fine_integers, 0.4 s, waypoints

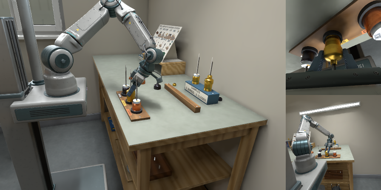R 394 -55 71, -43 25 -87, -50 -87 0, 46. Base. Camera 215 -931 432, 25 89 -39, 97 -26 2
39422,-5486,7102,-28129,7451,7525,4589,0,0,0

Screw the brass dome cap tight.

39296,-5479,7134,-30100,1216,8050,6088,3,0,2
